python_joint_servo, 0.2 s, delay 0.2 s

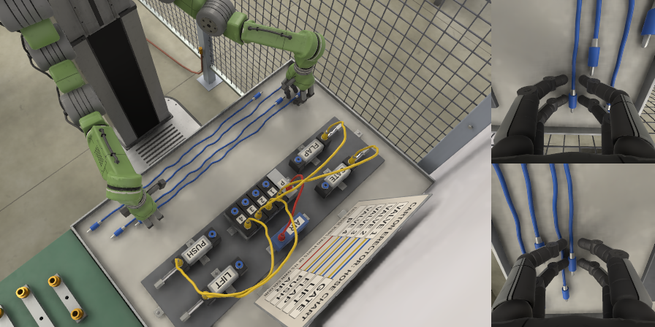R joints 11 -2 47 61 52 -134 40, 516 -272 20, 0 3 -100, 100 -1 0, 15, tips 18 -16 147, 18 15 146, -18 15 146, -18 -15 146. L joints 22 0 53 48 47 -127 24, 514 361 19, 0 -3 -100, -100 -1 0, 15, tips 18 15 146, 18 -16 146, -18 -15 146, -18 16 146. Torso joints 750. Base. Camera 948 -294 1159, -29 28 -91, 67 74 1
right.servo_j([0.188, -0.041, 0.822, 1.065, 0.905, -2.345, 0.700])
right.gripper.move(0.015)
right.move_thumb(0.018, -0.016, 0.147)
right.move_index(0.018, 0.015, 0.146)
right.move_middle(-0.018, 0.015, 0.146)
right.move_ring(-0.018, -0.015, 0.146)
left.servo_j([0.377, 0.006, 0.925, 0.836, 0.815, -2.218, 0.426])
left.gripper.move(0.015)
left.move_thumb(0.018, 0.015, 0.146)
left.move_index(0.018, -0.016, 0.146)
left.move_middle(-0.018, -0.015, 0.146)
left.move_ring(-0.018, 0.016, 0.146)
torso.move(0.750)
base.move(0.000, 0.000, 0.000)

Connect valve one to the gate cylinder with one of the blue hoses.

right.servo_j([0.181, -0.010, 0.851, 0.970, 0.864, -2.287, 0.623])
right.gripper.move(0.016)
right.move_index(0.018, 0.016, 0.146)
right.move_middle(-0.018, 0.017, 0.146)
right.move_ring(-0.018, -0.016, 0.147)
left.servo_j([0.377, 0.032, 0.846, 0.883, 0.808, -2.208, 0.419])
left.gripper.move(0.017)
left.move_thumb(0.018, 0.016, 0.147)
left.move_middle(-0.018, -0.016, 0.146)
torso.move(0.752)
